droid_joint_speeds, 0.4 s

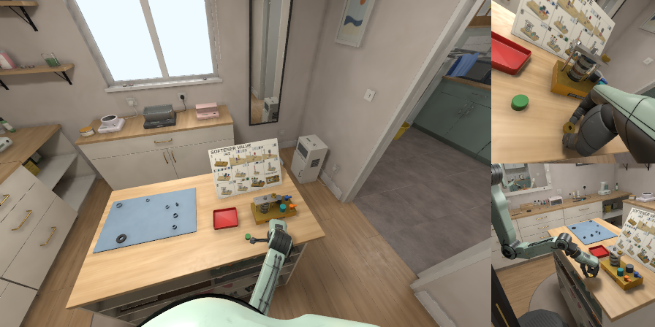R joints 59 -6 113 7 -72 -13, 331 -360 20, 0 0 -100, 70 -72 0, 11, tips 20 35 149, 21 75 150, 8 54 76, -14 51 67. Torso joints 718. Camera 67 -45 860, 63 -40 -67, -54 -84 -1

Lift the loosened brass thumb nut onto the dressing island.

[0.00, 0.00, -0.01, 0.00, 0.01, 0.00, 0.91, 0.001, -0.019, 0.005, -0.004, 0.018, 0.006, 0.000, 0.000, 0.000, 0.000, 0.000, 0.000, 0.000]
